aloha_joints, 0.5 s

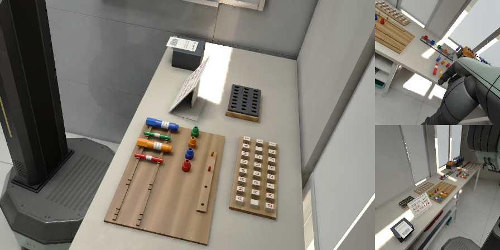R joints 87 53 56 37 -104 -77, 232 -662 244, -2 0 -100, 100 2 -2, 66, tips 20 -4 149, 20 110 150, 8 52 90, -14 48 80. Torso joints 698. Base. Camera 767 -869 805, -20 72 -67, 93 36 11
[1.520, 0.929, 0.976, 0.650, -1.818, -1.348, 0.57, 0.020, -0.004, 0.149, 0.020, 0.110, 0.150, 0.008, 0.052, 0.090, -0.014, 0.048, 0.080, 0.698, 0.000, 0.000, 0.000]

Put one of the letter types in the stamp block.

[1.305, 0.785, 1.317, 0.604, -1.913, -1.137, 0.33, 0.020, 0.016, 0.149, 0.020, 0.089, 0.150, 0.008, 0.053, 0.090, -0.014, 0.049, 0.080, 0.698, 0.000, 0.000, 0.000]
